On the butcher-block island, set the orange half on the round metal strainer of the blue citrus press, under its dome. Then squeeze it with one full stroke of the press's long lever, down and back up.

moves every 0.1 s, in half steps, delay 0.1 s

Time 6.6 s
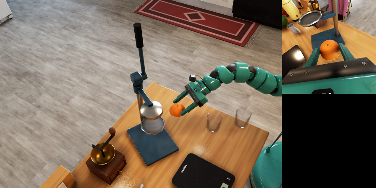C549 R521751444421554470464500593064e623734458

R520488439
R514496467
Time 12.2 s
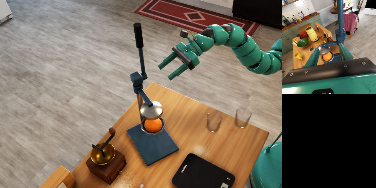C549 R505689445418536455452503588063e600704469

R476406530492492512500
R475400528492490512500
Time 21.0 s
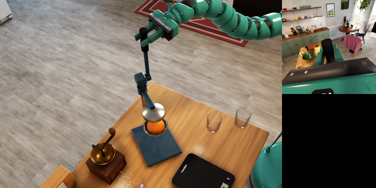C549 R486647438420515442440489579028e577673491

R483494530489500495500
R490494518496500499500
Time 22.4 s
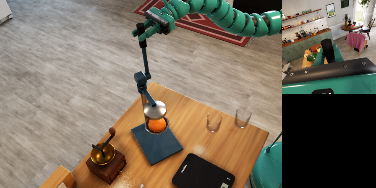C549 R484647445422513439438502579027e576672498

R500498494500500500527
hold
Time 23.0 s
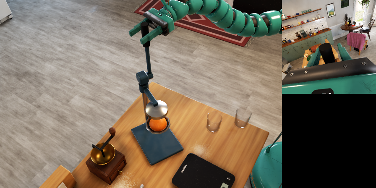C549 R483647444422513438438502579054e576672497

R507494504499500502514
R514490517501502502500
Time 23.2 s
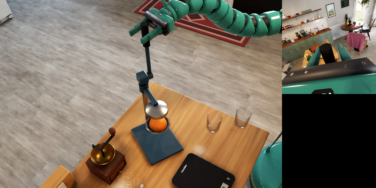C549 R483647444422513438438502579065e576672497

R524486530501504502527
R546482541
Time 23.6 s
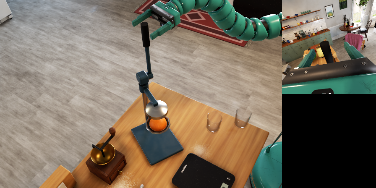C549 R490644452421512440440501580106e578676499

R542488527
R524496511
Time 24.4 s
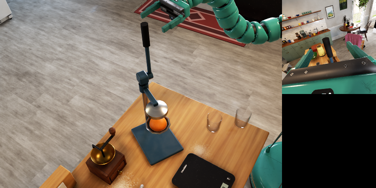C549 R498642457421512440439501580110e581679503

R505496497
hold
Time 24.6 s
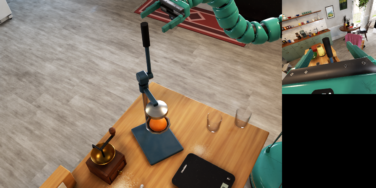C549 R498642457421512440439501580110e581679503

hold
hold
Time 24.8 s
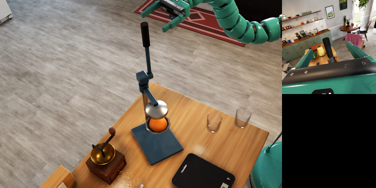C549 R498642457421512440439501580110e581679503

hold
hold
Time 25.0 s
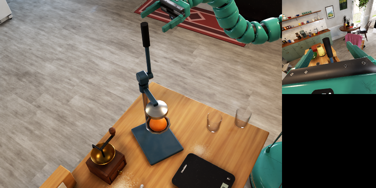C549 R498642457421512440439501580110e581679503

hold
hold
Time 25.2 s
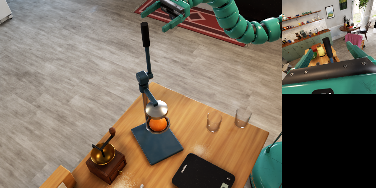C549 R498642457421512440439501580110e581679503

hold
hold
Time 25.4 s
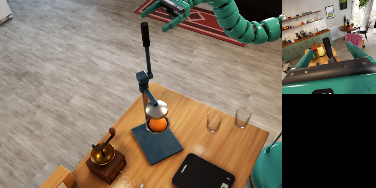C549 R498642457421512440439501580110e581679503

hold
hold
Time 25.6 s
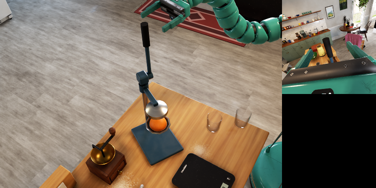C549 R498642457421512440439501580110e581679503

hold
hold
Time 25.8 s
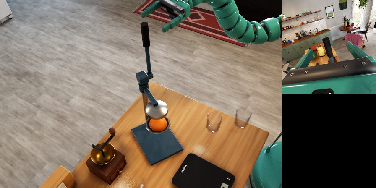C549 R498642457421512440439501580110e581679503

hold
hold
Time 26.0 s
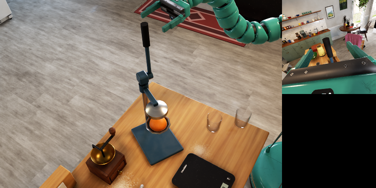C549 R498642457421512440439501580110e581679503

done
